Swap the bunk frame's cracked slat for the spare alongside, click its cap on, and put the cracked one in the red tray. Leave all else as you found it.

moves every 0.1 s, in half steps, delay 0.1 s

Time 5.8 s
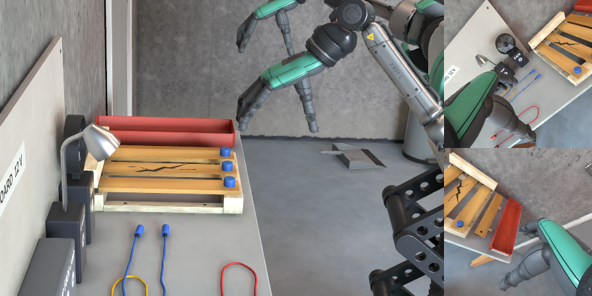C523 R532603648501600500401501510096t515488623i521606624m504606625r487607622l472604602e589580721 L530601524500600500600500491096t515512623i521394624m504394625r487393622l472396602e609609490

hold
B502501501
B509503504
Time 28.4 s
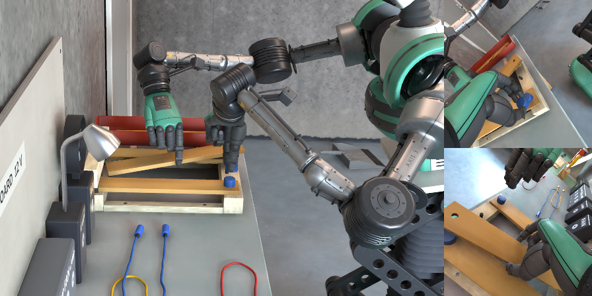C523 R483650596513599504525501403029t515516624i515575625m506545562r490542556l478542551e536612661 L512638563500600499506499400014t515467624i523436625m507439625r490457556l478458551e570627496

R492498511
R492498513
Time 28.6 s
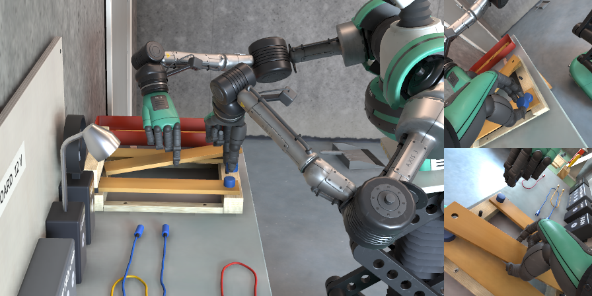C523 R482650597513599504525501403029t515516624i515575625m506545562r490542556l478542551e536612660 L512638563500600499506499400014t515467624i523436625m507439625r490457556l478458551e570627496

R492500513
R493500505498502502500
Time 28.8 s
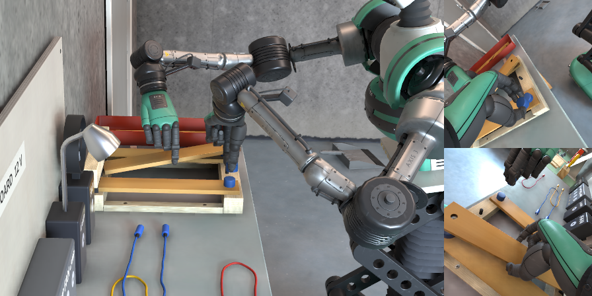C523 R481650598513599504525501403029t515516624i516575625m506545562r490542556l478542551e536611660 L512638563500600499506499400014t515467624i523436625m507439625r490457556l478458551e570627496

R493500493498506502500 Lt502481493i498513495
R493500483500512502500
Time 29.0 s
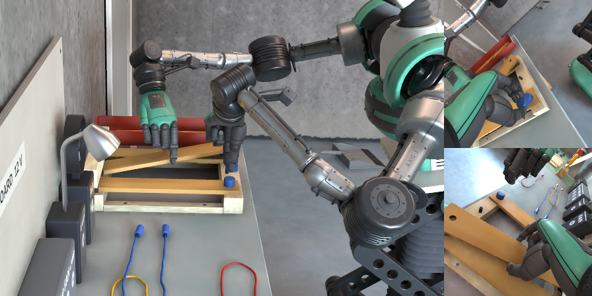C523 R480650598513599504525500403029t514516624i516575625m506545562r490542556l478542551e536611660 L512638563500600499506499400014t515467624i523436625m507439625r490457556l478458551e570627496

R496500474501516504500t505524495r500501500
R498502470501520504500
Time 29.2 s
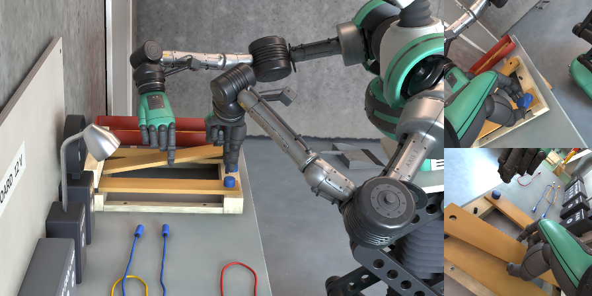C523 R479650596512599503519501402029t514516624i516575625m506545562r490542556l478542551e536611660 L512638563500600499506499400015t515467624i523437625m507439625r490457556l478458551e570627496

R498502472499520504500
R498502476499516504500
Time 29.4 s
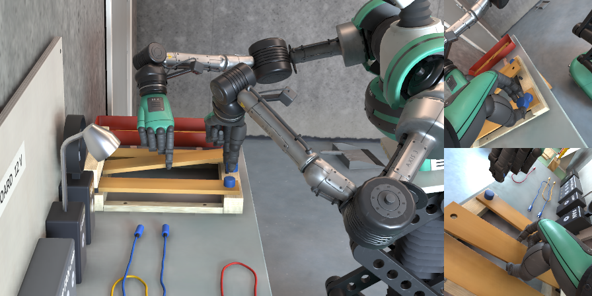C523 R479651593511599502512501401029t515516624i516575625m506545562r490543556l478542551e536612660 L512638563500600499506499400015t515467624i523437625m507439625r490457556l478458551e570627496

R499502482499512504500
hold
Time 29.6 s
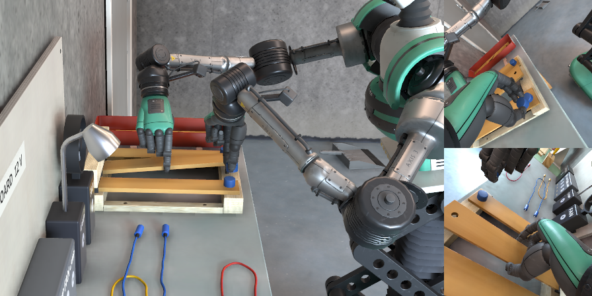C523 R479651590509600502507501400029t516516624i516575625m506545562r490543556l478542551e536613661 L512638563500600499506499400015t515467624i523437625m507439625r490457556l478458551e570627496

hold
hold
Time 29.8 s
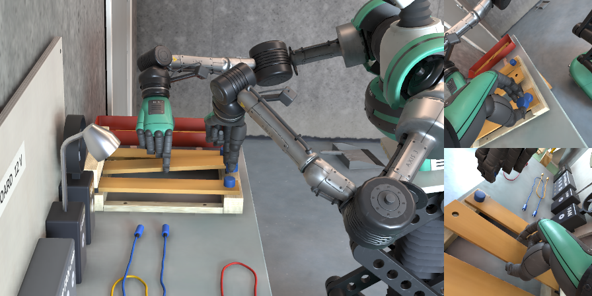C523 R479651589509600501505501400029t516516624i516575625m506545562r490543556l478542551e537614661 L512638563500600499506499400015t515467624i523437625m507439625r490457556l478458551e570627496

R500500500500502502500
R502502500
R502504500501500504500
